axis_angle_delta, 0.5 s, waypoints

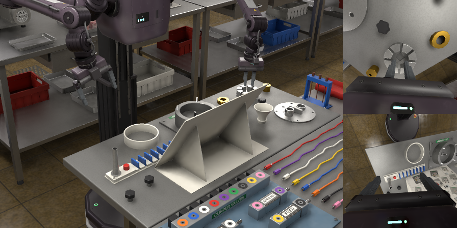R 328 -381 268, 6 27 -96, 9 96 28, 110. L 346 421 67, 0 0 -100, -68 -74 0, 22. Base. Camera 1596 -1192 1013, -65 59 -49, 67 75 1

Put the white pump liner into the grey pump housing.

right position: 1.1 15.0 -12.0; rotation: 0.27 0.09 0.96 16.3
left position: 0.0 0.0 -0.1
base: 0.0 0.0 0.0
